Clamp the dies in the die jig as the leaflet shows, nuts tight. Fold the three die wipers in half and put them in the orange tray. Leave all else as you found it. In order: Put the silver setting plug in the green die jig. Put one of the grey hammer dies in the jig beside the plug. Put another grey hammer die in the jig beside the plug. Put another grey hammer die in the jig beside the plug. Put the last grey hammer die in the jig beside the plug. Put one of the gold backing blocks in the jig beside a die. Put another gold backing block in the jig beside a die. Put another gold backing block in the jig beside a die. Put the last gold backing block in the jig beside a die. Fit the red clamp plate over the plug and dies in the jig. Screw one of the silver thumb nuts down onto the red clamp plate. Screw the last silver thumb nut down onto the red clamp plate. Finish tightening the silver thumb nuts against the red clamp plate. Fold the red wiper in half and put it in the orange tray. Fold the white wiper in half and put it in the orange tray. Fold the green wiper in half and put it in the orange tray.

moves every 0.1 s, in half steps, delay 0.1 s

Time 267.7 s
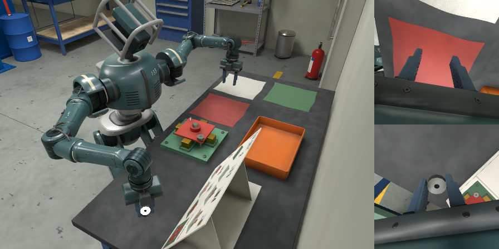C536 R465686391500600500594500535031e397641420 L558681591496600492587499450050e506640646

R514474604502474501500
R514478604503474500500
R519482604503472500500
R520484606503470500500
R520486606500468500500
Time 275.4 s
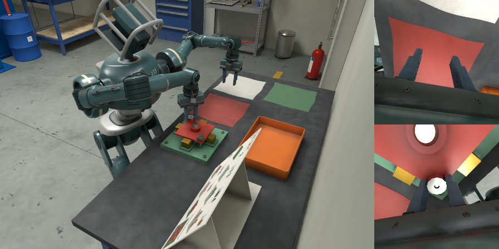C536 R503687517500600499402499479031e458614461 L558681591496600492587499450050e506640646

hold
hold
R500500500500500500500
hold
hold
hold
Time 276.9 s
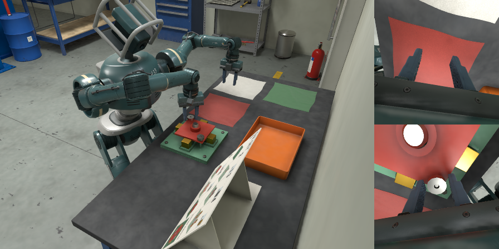C536 R503687517499600500401499483041e457614461 L558681591496600492587499450050e506640646

R503502500500460500500
R503502500500420500500
R502502501500398500500
R502502501500392500500
R500500503497392500500
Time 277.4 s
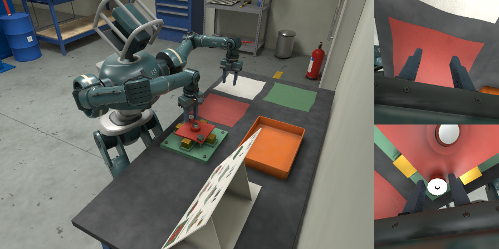C536 R503687517500600500426500432041e458618459 L558681591496600492587499450050e506640646

R500500503497392500500
R500500503500392500500
R499502502500392500500
R499500502499392502500
R499500502499392502500
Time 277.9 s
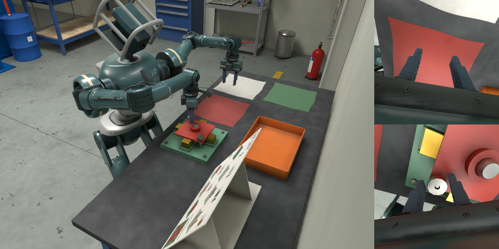C536 R503687518500600500516500401041e460624457 L558681591496600492587499450050e506640646

R499500502499392502500
R497500500500392500500
R499500502500392500500
R499500502499392502500
R499500502499392502500
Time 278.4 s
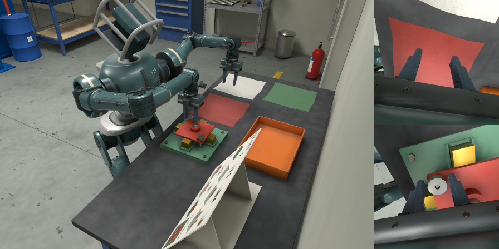C536 R503687518500600500591500458041e461629456 L558681591496600492587499450050e506640646

R497500500499392502500
R497500498499392502500
R498500499499392502500
R498500499500392500500
R498500499500390500500
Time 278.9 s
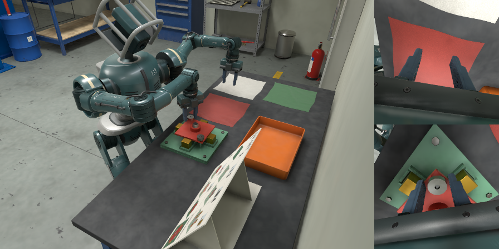C536 R503687518500600499585500552041e461633456 L558681591496600492587499450050e506640646

R500500497499392502500
R501500498499392502500
R501500498499392502500
R501500498499396502500
R501500498500432500500
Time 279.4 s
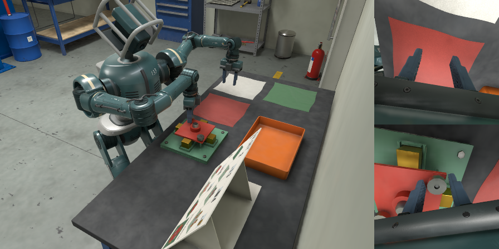C536 R503687517500600499504501600041e461636455 L558681591496600492587499450050e506640646

R500500500500472500500
hold
hold
R500500500500502500460
hold
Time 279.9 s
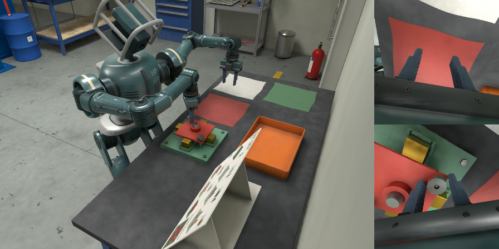C536 R503687517500600500483500598035e461637455 L558681591496600492587499450050e506640646

hold
hold
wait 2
R500500500500544500500
R499500502500588500500
R499500502500606500500
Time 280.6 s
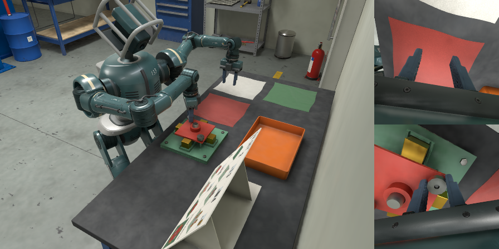C536 R503687517500600500494500600031e461637455 L558681591496600492587499450050e506640646

R499500502501606498500
R499500502501608498500
R500500503501608498500
R500500503501608498500
R502500501501608498500
